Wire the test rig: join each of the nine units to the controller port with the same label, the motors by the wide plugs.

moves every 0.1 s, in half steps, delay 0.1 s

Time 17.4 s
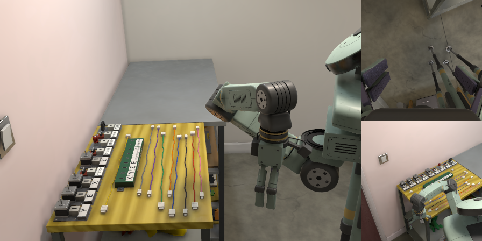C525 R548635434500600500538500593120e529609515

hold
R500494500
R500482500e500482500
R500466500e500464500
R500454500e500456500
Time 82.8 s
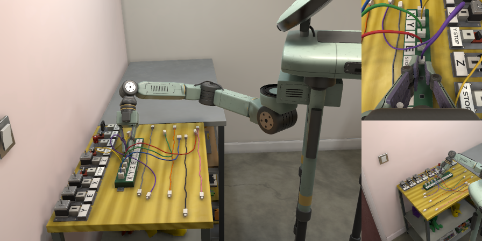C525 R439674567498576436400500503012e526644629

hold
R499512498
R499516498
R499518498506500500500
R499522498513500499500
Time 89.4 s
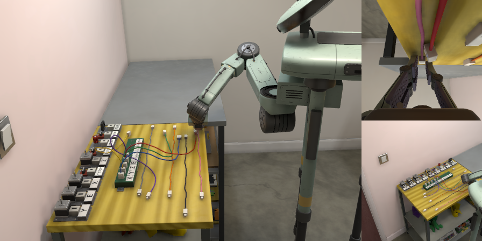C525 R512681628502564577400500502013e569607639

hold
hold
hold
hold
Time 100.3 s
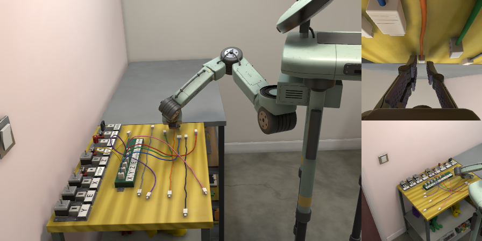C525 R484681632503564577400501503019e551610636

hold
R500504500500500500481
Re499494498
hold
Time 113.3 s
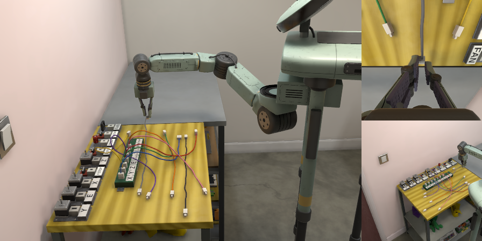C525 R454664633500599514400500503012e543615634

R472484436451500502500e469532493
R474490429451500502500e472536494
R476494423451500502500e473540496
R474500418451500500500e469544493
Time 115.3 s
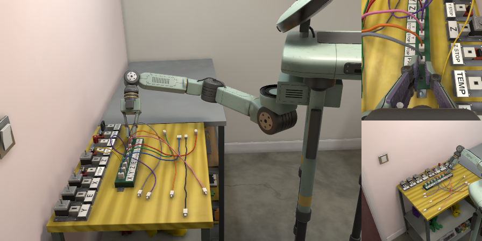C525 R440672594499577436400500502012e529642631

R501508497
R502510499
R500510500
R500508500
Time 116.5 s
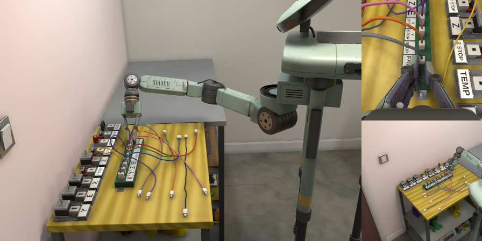C525 R440675594499578437400500502012e529644631

R499520498514500499500
R500522500510500498500
hold
hold
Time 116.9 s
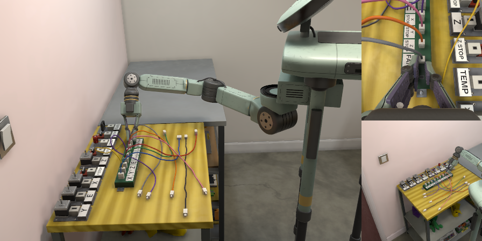C525 R440676594498582442400500502012e529642631

R501514497
R501508497
R499502498
R500496500e499486498
hold
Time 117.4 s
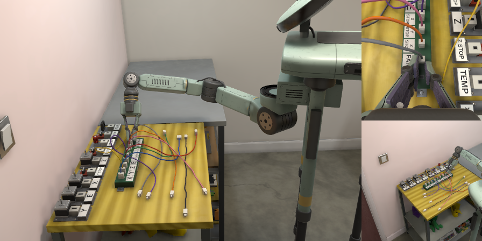C525 R440675594499583444400500502012e529641631

hold
R500496500500500500510
R500496500500498500508
hold
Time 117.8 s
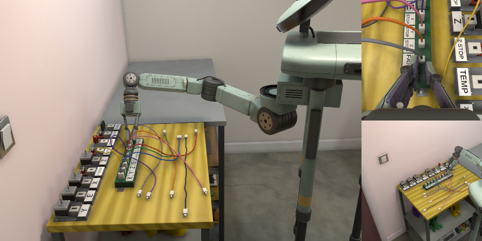C525 R440675594499583444400500502016e529640631

hold
hold
hold
R502492506
R504480509502502499500
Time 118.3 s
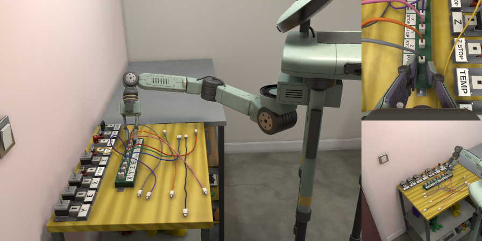C525 R440675594500583444400501501020e529640631

R510460515506502500500
R517444517513500499500
R533428517523500499500e519434505
R546424514534498499500e533418506
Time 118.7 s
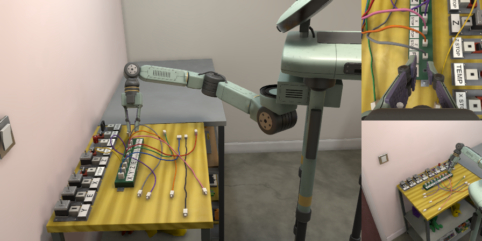C525 R443665598500587450400501502020e530635631

R560434510543500500500e542416507
R567458506549500498500e547424505
R571486506553500498500e549432504
R576508506555500497530e550436501
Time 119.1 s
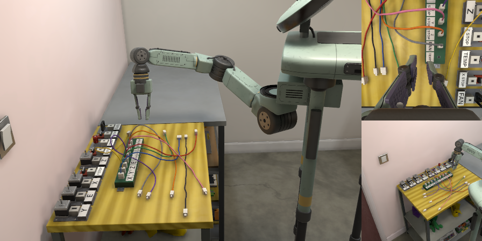C525 R456653600500598482400500502020e539617633

R578524506555500497500e546442497
R578532506555500497500e531464496
R576536506555500497500e514484499
R576538506555500497500
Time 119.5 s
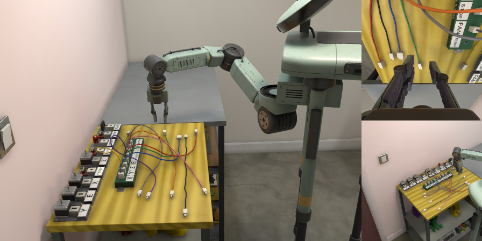C525 R474659601500597525400500503035e549605633

R575538504555500497500
R576540506555500497500e483478479
R566536504549500498500e469502487
R553530504540500497500e466504486
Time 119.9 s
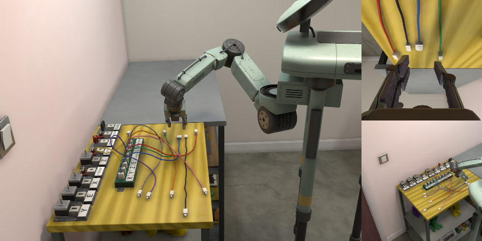C525 R490667602501578562400499502050e550600630

R538520502527502498500
R524512501516502498500
R511508500508500499500
hold
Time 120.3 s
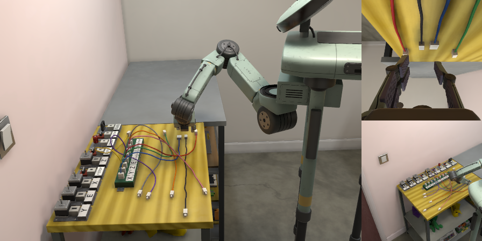C525 R497671603502565576400500503050e544600627

R500500500
hold
R500500500499500498469
R494504502
R487510505
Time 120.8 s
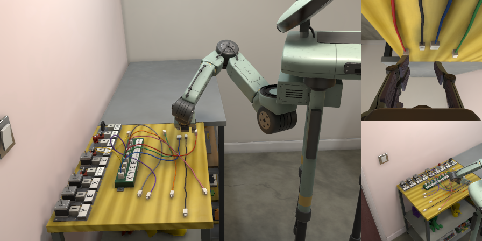C525 R498671603502565576400500502049e543600627

R478516509
R470518510
R470520510502500499500
R473520509
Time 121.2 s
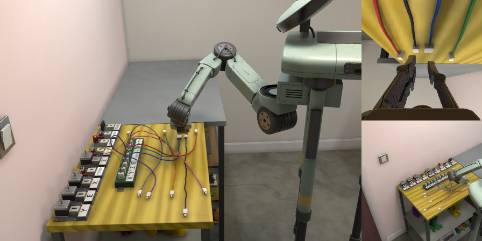C525 R493674605502565576400501503019e541603627

R483522505500500500500
R492520501
R498514501
R498510501
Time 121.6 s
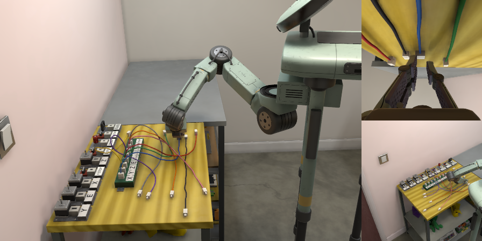C525 R489679606503564577400501503019e537606627

R494508502
R488506503
R484502502
R484496502500500500531
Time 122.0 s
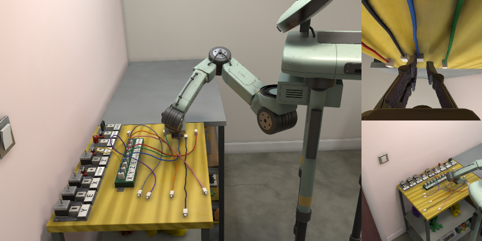C525 R488680606503564577400501503019e536607626

R494484500e502488495
R506474498e511478496
R519474494
R531480492
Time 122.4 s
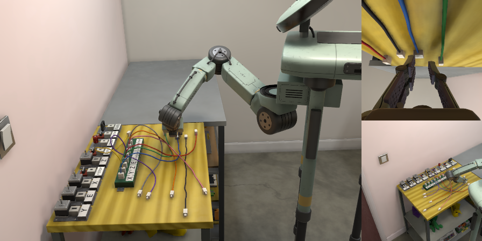C525 R486677606503564577400501503030e536605626

R538484491
R540484493
R534486493
R526488494
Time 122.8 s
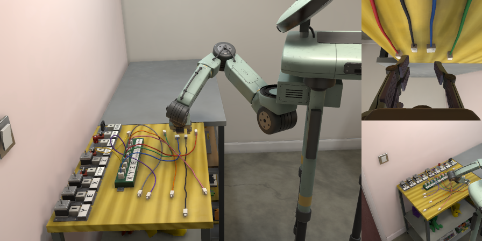C525 R494673604502564577400501502050e541602627

R514494497
hold
hold
hold
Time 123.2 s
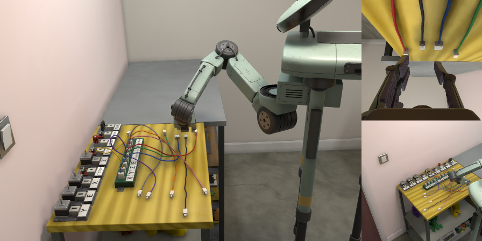C525 R497671603503564577400501503050e543601627

R499508503500500500469
R500518506
R500528511e500508504
R499534513499500503500e500510506
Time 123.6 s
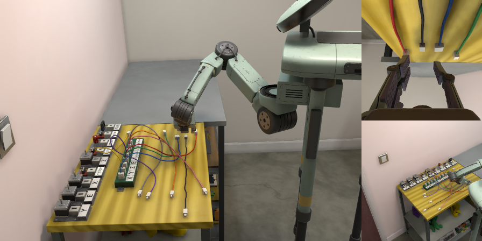C525 R497673604503564577400501503044e543602628

R500534511
R500528506
R501518502
R500510500
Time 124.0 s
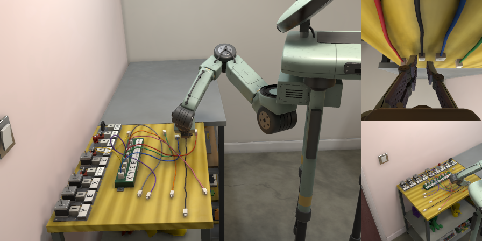C525 R497680606502564576400500503019e542605629

hold
hold
R500502500500500500481
hold
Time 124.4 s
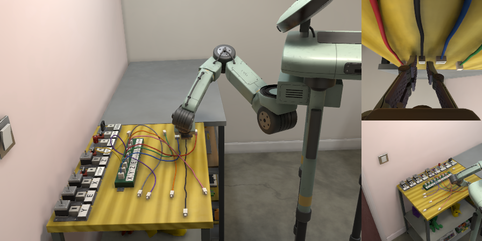C525 R497681606502564577400500503019e541606629

hold
R498502501
hold
hold
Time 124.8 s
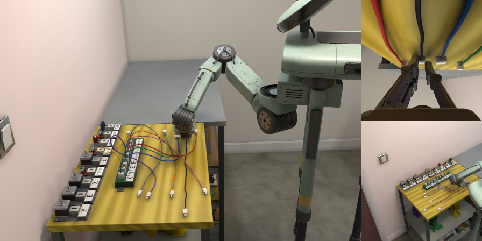C525 R498681606502564577400500503012e541606629

hold
hold
R498496501494498500500
R497488503487498501500
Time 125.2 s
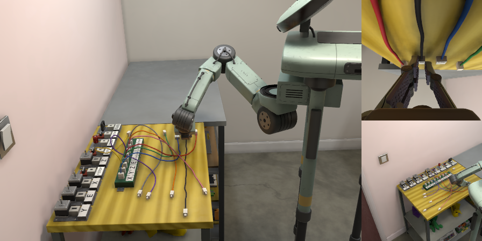C525 R498681606502564577400500503012e541606629

R500476506477500501500
R499468507468500500500
R488462509460500501500
R476458510453500501500
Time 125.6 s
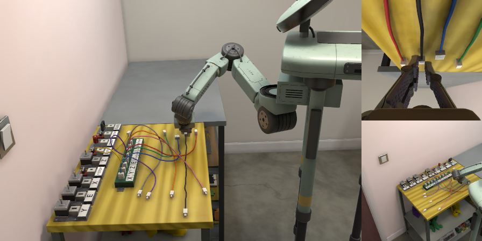C525 R497677607502576565400500502012e552605634

R461458509451500502500e549526526
R445458509451500502500e523532519
R434464507451500502500e494538513
R427470506453500501500e476542510
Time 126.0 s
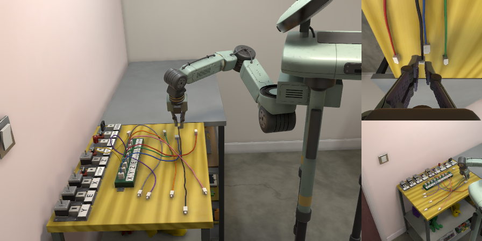C525 R489667609501595533400500502012e563611640

R425474502453500501500e464546506
R424478498451498502500e455546501
R425486496451498502500e451544496
R423492492451500502500e447544491
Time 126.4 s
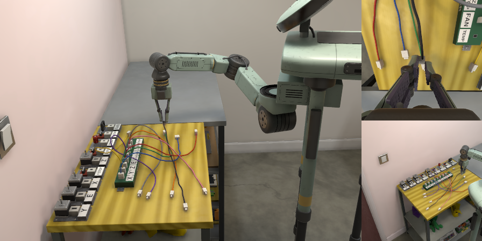C525 R472661610500600496400500502012e555620641

R425496489454502503500
R424500487454502503500
R425510485456500503500
R428522481460500501500
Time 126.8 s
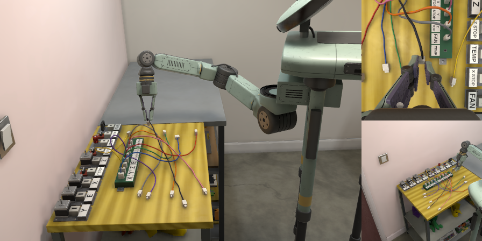C525 R456659608499592460400500502012e542630638

R439532481468500502500
R453540484477500503500e461534477
R468538489487502501500e474522484
R482534492494502500500e486518493
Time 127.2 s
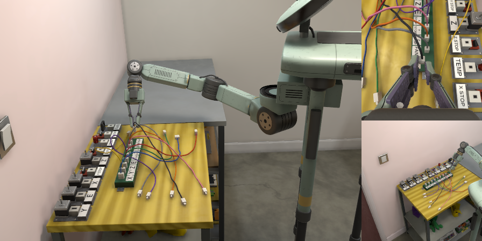C525 R442666604499579438400500501012e530640632

R491526495
R497516499498500501500
hold
hold
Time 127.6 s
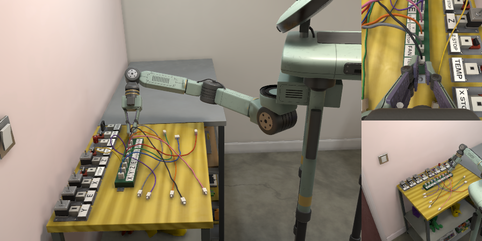C525 R440672603498576435400499502012e528643630

hold
R500504500502500499500
R500506500501500497500
R502508499501500497500
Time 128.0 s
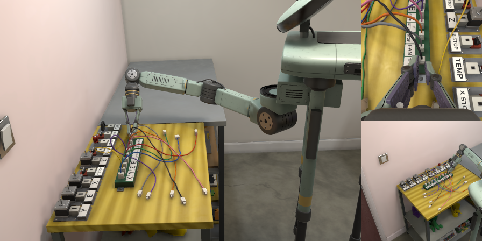C525 R440672603499577436400500502012e528644630

R503510501
R501510502
R500510500
R499508498
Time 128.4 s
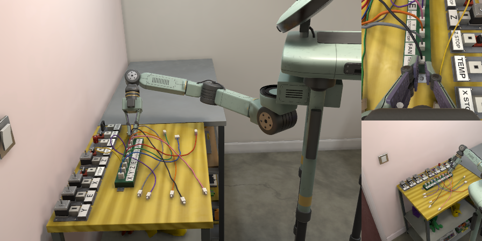C525 R440674603499577436400501502012e528644630

R499508498
R499510498
hold
hold
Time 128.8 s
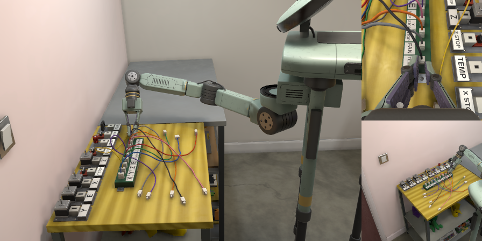C525 R440675603499577436400500502012e528645630

hold
R499510498
R501514497
R500518496507500497500
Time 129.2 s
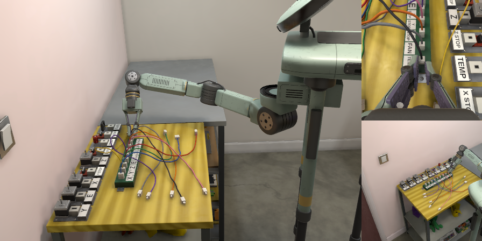C525 R440675603499576436400500502012e528645630

R500520496512500497500
R501518497514500499500
R499520498516500498500
hold
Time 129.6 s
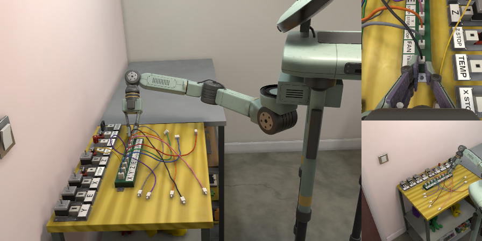C525 R440675603499581441400500502012e529644631

hold
R501522497
R501520497
R501514497
R499508498
